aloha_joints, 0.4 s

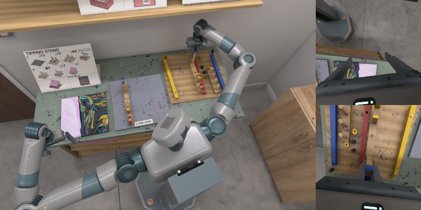R joints 106 58 -96 85 -82 98 -138, 629 -466 139, 0 0 -100, 26 97 0, 18. L joints -41 85 70 125 105 -115 35, 343 524 164, 0 0 -100, 0 100 0, 128. Torso joints 607. Base. Camera -135 187 1228, 41 -21 -89, -42 -91 1
[-0.720, 1.488, 1.228, 2.190, 1.829, -2.015, 0.606, 1.00, 1.845, 1.018, -1.672, 1.481, -1.439, 1.711, -2.414, 0.14, 0.607, 0.000, 0.000, 0.000]

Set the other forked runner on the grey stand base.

[-0.720, 1.487, 1.228, 2.190, 1.829, -2.015, 0.606, 1.00, 1.853, 1.009, -1.667, 1.491, -1.431, 1.724, -2.393, 0.00, 0.607, 0.000, 0.000, 0.000]
